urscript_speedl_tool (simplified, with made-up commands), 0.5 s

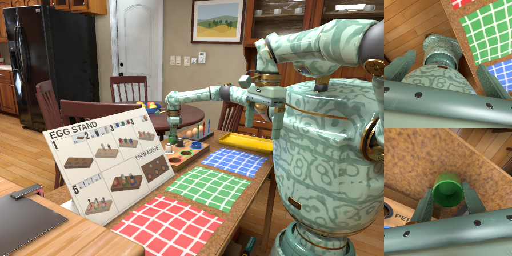R -88 436 1322, 0 100 0, -28 0 96, 49. L 203 189 681, 0 100 0, -37 0 93, 110. Base. Camera 1252, 1 28 96, 100 -4 0

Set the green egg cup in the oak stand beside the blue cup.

right: speedl(in_tool([0.000, -0.001, -0.090, 0.00, 0.00, 0.00]), a=5)
right: rq_move(147)
left: speedl(in_tool([0.000, 0.000, 0.000, 0.00, 0.00, 0.00]), a=5)
left: rq_move(0)
set_base([0.000, 0.000, 0.000])
